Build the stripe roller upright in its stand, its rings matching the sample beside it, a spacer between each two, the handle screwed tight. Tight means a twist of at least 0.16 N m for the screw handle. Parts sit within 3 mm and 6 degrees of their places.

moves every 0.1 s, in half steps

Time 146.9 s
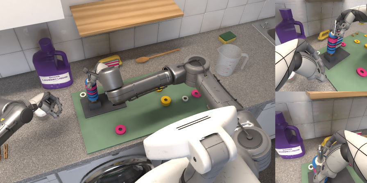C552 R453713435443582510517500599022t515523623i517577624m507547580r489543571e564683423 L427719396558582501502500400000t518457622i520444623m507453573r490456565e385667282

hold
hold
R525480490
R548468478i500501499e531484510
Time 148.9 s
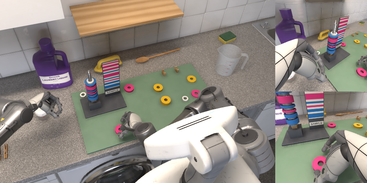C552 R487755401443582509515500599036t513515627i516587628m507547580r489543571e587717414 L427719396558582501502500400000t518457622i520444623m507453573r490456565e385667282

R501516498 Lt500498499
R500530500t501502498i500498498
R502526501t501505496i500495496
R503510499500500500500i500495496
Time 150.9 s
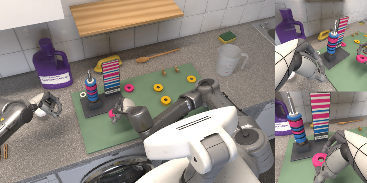C552 R480736407443582509515500599025t515522622i517578624m507548568r489545561e581709418 L427719396558582501502500400000t518457622i520444623m507453573r490456565e385667282

R464408534t501508499m500501499r499502499e462440520
R464406534e463438518
R464408534e465442514
R464406534e466442511
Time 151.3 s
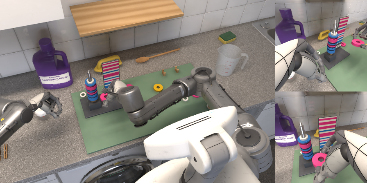C552 R471715416444582509516500599025t515522622i517577624m507549568r488547560e573697421 L427719396558582501502500400000t518457622i520444623m507453573r490456565e385667282

R464408534e465440508
R464408534502502501500e463436507
R462412538
R455430549
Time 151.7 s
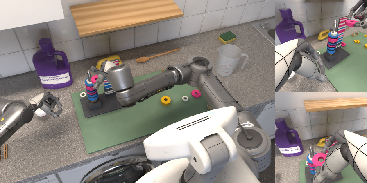C552 R462696424444582510517500599025t515522622i517577624m507549567r488547560e566684423 L427719396558582501502500400000t518457622i520444623m507453573r490456565e385667282

R450454560
R457482555
R469500543e482490496
R486504524
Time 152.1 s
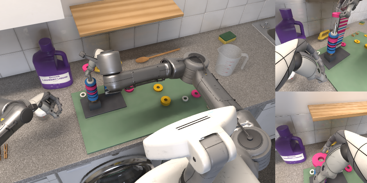C552 R453693434444583510517500599025t515522622i517577624m507549567r488547560e560678422 L427719396558582501502500400000t518457622i520444623m507453573r490456565e385667282

hold
hold
hold
hold
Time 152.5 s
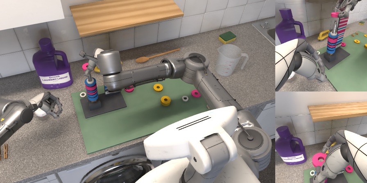C552 R453693435444582510517500599025t515522622i517577624m507549567r488547560e560678422 L427719396558582501502500400000t518457622i520444623m507453573r490456565e385667282

hold
R503502499
hold
R503500499
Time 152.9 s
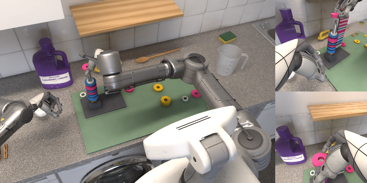C552 R453694435444582510517500599025t515522622i517577624m507549567r488547560e560679422 L427719396558582501502500400000t518457622i520444623m507453573r490456565e385667282

hold
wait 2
R502502496507500499500
R503510495514500498500
R503520495514500498500
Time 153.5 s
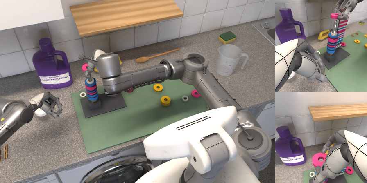C552 R453695435444582514517495598025t515522622i517577624m507549567r488547560e560679422 L427719396558582501502500400000t518457622i520444623m507453573r490456565e385667282

R502532496510500498500
R503544499
R504554500t501505499i501494498e506532496
R504556500t500502500i500498500e504530495
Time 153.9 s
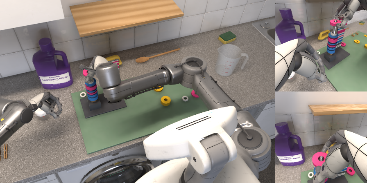C552 R453703435445582518517490598025t515522622i518578623m507549567r488547560e560684421 L427719396558582501502500400000t518457622i520444623m507453573r490456565e385667282

R503560499t500500501i500500501e503530495
R502534501t500500501
R503512499t500499500i500499499
Ri500500499
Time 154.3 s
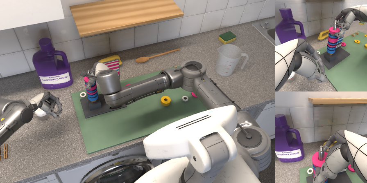C552 R453711435445582518517490598028t515520623i517580625m507549567r488547560e561688421 L427719396558582501502500400000t518457622i520444623m507453573r490456565e385667282

Rt499498501i499502499
Rt498494505i499507503m500499504r500498503
Rt498493505i499508505m500498507r500499505
Rt499496503i500505503m500498508r500499506
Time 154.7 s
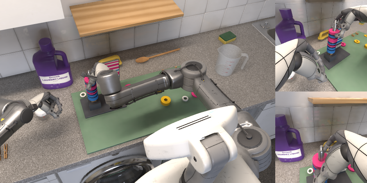C552 R453712435445582518517490598037t513514627i516587627m507548571r489546563e561688421 L427719396558582501502500400000t518457622i520444623m507453573r490456565e385667282

Rt500501500i500500501m500499507r501499506
R504494497m500500505r501499505
Ri500499500m500500504r500498504
Rr500499503
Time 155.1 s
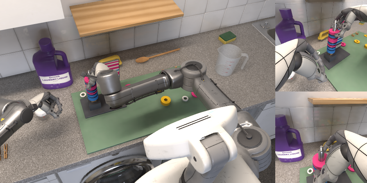C552 R453711435445582518517490598036t513515627i516587628m507547579r489544570e561688421 L427719396558582501502500400000t518457622i520444623m507453573r490456565e385667282

hold
hold
R528490491
R558484485500502500500t500501498i500498498
